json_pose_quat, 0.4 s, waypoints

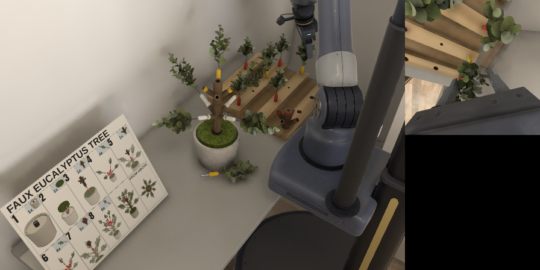R 357 -442 156, -16 -16 -97, 67 -74 1, 68. Base. Camera -218 965 1173, 43 -56 -71, -80 -60 -1
{"arm": {"position": [0.357, -0.442, 0.156], "rotation": [0.045, 0.927, 0.356, -0.106], "gripper": 0.068}, "base": [0.000, 0.000, 0.000]}

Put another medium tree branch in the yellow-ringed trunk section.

{"arm": {"position": [0.372, -0.421, 0.210], "rotation": [0.042, 0.916, 0.381, -0.115], "gripper": 0.059}}
